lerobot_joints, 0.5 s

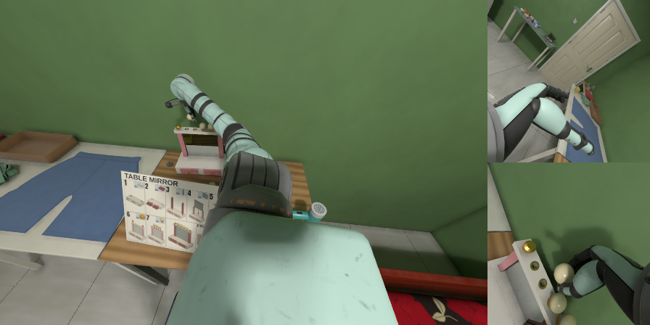R joints 18 64 22 66 56 -101 60, 380 -747 303, -13 -4 -99, 46 -89 -2, 15, tips 10 24 105, 18 52 105, 4 51 104. L joints -1 23 -17 141 27 -55 130, 407 108 362, 48 -88 1, -84 -46 29, 81, tips 13 10 103, 18 -89 104, 3 -89 105. Torso joints 329. Base. Head -80 45. Camera 30 -82 721, 9 -70 -71, -98 -17 5
{"right_j1.pos": 18.5, "right_j2.pos": 64.2, "right_j3.pos": 22.1, "right_j4.pos": 65.9, "right_j5.pos": 55.6, "right_j6.pos": -100.6, "right_j7.pos": 59.9, "right_grip.pos": 18, "right_thumb_x.pos": 9.7, "right_thumb_y.pos": 24.0, "right_thumb_z.pos": 104.6, "right_index_x.pos": 18.1, "right_index_y.pos": 51.5, "right_index_z.pos": 104.8, "right_middle_x.pos": 4.2, "right_middle_y.pos": 51.0, "right_middle_z.pos": 104.4, "left_j1.pos": -1.2, "left_j2.pos": 23.1, "left_j3.pos": -17.0, "left_j4.pos": 141.0, "left_j5.pos": 26.8, "left_j6.pos": -55.5, "left_j7.pos": 130.4, "left_grip.pos": 100, "left_thumb_x.pos": 12.7, "left_thumb_y.pos": 10.3, "left_thumb_z.pos": 103.3, "left_index_x.pos": 17.8, "left_index_y.pos": -89.0, "left_index_z.pos": 104.3, "left_middle_x.pos": 3.4, "left_middle_y.pos": -89.5, "left_middle_z.pos": 105.3, "t1.pos": 328.6, "forward.pos": 0.0, "left.pos": 0.0, "turn_left.pos": 0.0, "pan.pos": -80.0, "tilt.pos": 44.5}

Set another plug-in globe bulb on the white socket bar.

{"right_j1.pos": 9.4, "right_j2.pos": 60.1, "right_j3.pos": 34.1, "right_j4.pos": 72.4, "right_j5.pos": 58.5, "right_j6.pos": -92.3, "right_j7.pos": 68.9, "right_grip.pos": 1, "right_thumb_x.pos": 11.2, "right_thumb_y.pos": 34.6, "right_thumb_z.pos": 102.1, "right_index_x.pos": 17.0, "right_index_y.pos": 43.5, "right_index_z.pos": 101.9, "right_middle_x.pos": 3.7, "right_middle_y.pos": 48.8, "right_middle_z.pos": 103.2, "left_j1.pos": -1.3, "left_j2.pos": 23.0, "left_j3.pos": -17.1, "left_j4.pos": 140.9, "left_j5.pos": 26.7, "left_j6.pos": -55.2, "left_j7.pos": 130.3, "left_grip.pos": 100, "left_thumb_x.pos": 12.7, "left_thumb_y.pos": 10.2, "left_thumb_z.pos": 103.3, "left_index_x.pos": 17.8, "left_index_y.pos": -89.0, "left_index_z.pos": 104.3, "left_middle_x.pos": 3.4, "left_middle_y.pos": -89.4, "left_middle_z.pos": 105.3, "t1.pos": 329.5, "forward.pos": -0.1, "left.pos": 0.2, "turn_left.pos": 0.0, "pan.pos": -79.9, "tilt.pos": 44.5}
